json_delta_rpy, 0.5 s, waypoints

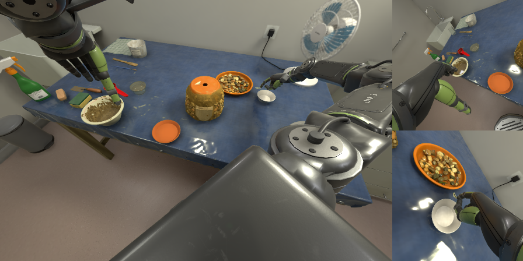R 311 -747 849, -1 -2 -100, 96 -26 -1, 0, tips 33 78 94, 29 109 122, 5 41 64, -10 37 59, -22 38 54. L 422 -43 1148, 0 0 -100, -100 0 0, 96, tips 15 12 123, 21 -106 124, 4 -106 125, -13 -107 122, -28 -104 102. Camera 78 -48 1354, 45 -34 -82, -60 -80 0

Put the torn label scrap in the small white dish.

{"right": {"position": {"x": 1.2, "y": 1.6, "z": 0.0}, "rotation": {"roll": 0.2, "pitch": -0.2, "yaw": 0.0}, "thumb": {"thumb_x": 5.5, "thumb_y": -11.0, "thumb_z": 10.0}, "index": {"index_x": -8.0, "index_y": -12.5, "index_z": 3.5}, "middle": {"middle_x": 0.0, "middle_y": 0.0, "middle_z": -0.1}, "ring": {"ring_x": 0.1, "ring_y": 0.3, "ring_z": 0.5}, "little": {"little_x": 0.1, "little_y": -0.1, "little_z": 0.4}}, "left": {"position": {"x": 0.0, "y": 0.5, "z": 0.2}}}
